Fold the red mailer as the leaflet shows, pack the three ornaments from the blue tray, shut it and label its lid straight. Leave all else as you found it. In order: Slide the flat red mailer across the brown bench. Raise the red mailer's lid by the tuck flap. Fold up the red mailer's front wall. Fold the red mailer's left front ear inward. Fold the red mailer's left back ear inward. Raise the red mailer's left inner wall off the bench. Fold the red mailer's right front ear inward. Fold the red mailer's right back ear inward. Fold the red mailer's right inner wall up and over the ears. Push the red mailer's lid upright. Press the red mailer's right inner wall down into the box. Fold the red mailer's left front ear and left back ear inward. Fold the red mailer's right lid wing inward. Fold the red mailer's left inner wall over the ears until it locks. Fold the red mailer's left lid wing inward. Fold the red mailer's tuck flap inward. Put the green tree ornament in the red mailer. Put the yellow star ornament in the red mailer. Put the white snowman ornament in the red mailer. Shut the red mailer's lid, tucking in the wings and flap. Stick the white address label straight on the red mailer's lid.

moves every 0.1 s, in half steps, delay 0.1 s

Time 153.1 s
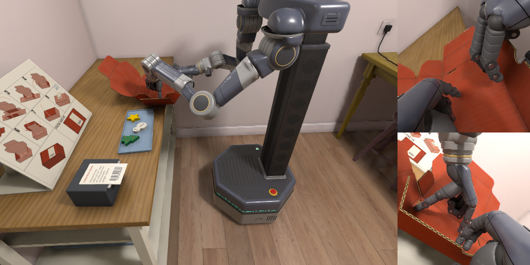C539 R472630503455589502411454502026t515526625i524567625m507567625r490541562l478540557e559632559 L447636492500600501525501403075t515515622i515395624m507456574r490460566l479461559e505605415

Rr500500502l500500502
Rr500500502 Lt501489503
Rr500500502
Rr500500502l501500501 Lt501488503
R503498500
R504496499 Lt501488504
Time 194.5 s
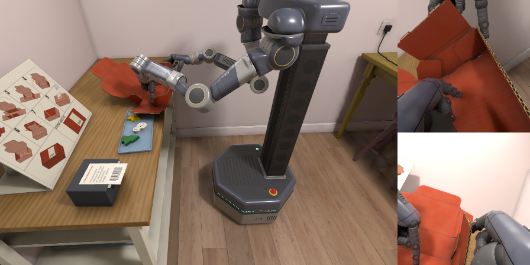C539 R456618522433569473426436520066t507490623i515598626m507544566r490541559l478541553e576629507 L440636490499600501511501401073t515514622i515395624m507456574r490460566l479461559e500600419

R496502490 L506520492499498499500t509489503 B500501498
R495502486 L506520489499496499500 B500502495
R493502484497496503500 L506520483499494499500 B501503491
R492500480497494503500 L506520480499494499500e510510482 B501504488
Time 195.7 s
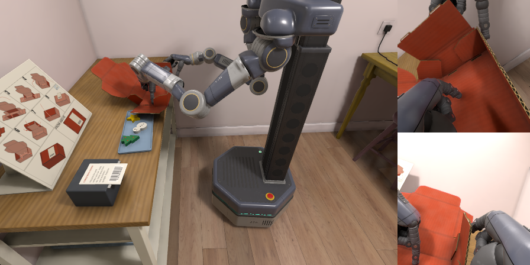C539 R456618522432569473426436521066t507490623i514598626m507544566r490541559l478541553e576632508 L440636490499600501511501401072t516513622i515397624m507456574r490460566l479461559e495604413

R491502476499492501500 L506522475497492497500 B502507483
R491500479497494500500 L506522477499492499500t506496501 B502506485
R492500480496496501500 L506522480499494499500t505496501 B501504487
R493500484497496503500 L505522485499494499500 B501503490
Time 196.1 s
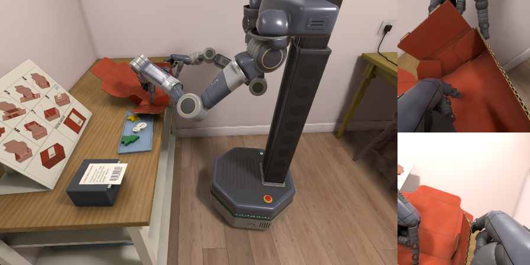C539 R456618522433569473426436521066t508490623i515598626m507544566r490541559l478541553e576633509 L440636490499600501511501401071t516513622i515397624m507456574r490460566l479461559e493606412

R496500487 L506522489t503496500 B500502494
hold
Lt505496501
R497500494 Lt504495501i502512503
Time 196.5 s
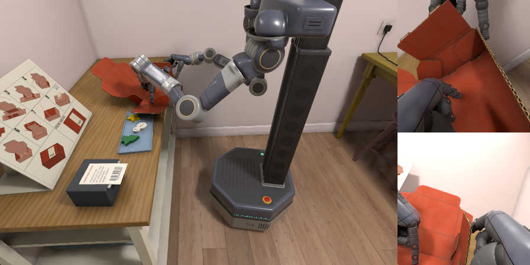C539 R457618522433569473426436521065t508491623i514598626m507544566r490541559l478541553e576634509 L441636490499600501511501401072t514513622i514397624m507456574r490460566l479461559e493607411

Lt505495502
hold
Lt506495501
Lt504495501
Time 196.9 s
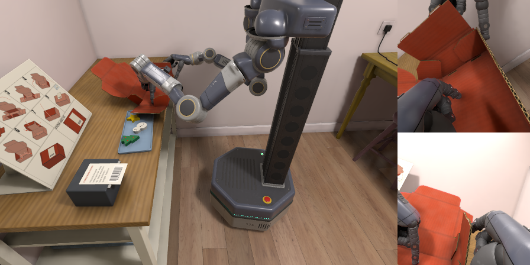C539 R456618522433569473426436521065t508491623i515598626m507544566r490541559l478541553e576634510 L441636490499600501512501401072t515513622i515397624m507456574r490460566l479461559e493607411

hold
Lt504495501i502511503
hold
R499500499500500500500 L500500500500500500500
Li503512503
Rt505509502i501497501 L501504499
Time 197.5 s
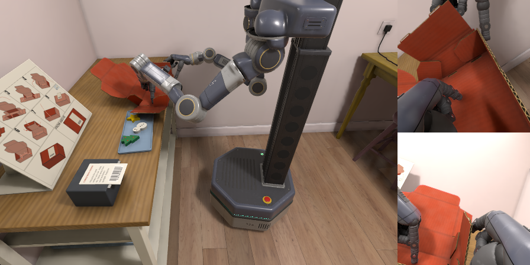C539 R456618522433569473426436520063t512493624i515598626m507544566r490541559l478541553e576634510 L440635490499600501512501401065t518509623i515403626m507456574r490460566l479461559e492606412

Rt503509502 Lt498502501i502505501
Lt498502500i502504500
R501498499 Lt498501499i502503500
Lt498501499i501501500
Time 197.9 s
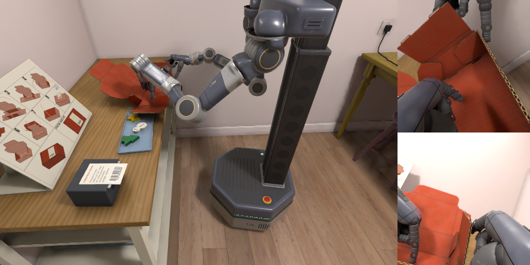C539 R456618522433569473426436520061t513494625i515597626m507544566r490541559l478541553e576634510 L440635490499600502512502401065t516510623i516404626m507456574r490460566l479461559e493606411

Lt499501499
Lt501502500i501502501
hold
Lt500503500i501503501
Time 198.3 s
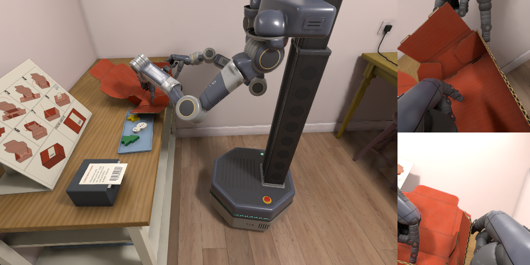C539 R456618522433569473426436520061t513494625i515597626m507544566r490541559l478541553e576634509 L440635490499600502512502401066t516511623i516404626m507456574r490460566l479461559e493606411

hold
Li501502500
Lt499502499
Li501501500
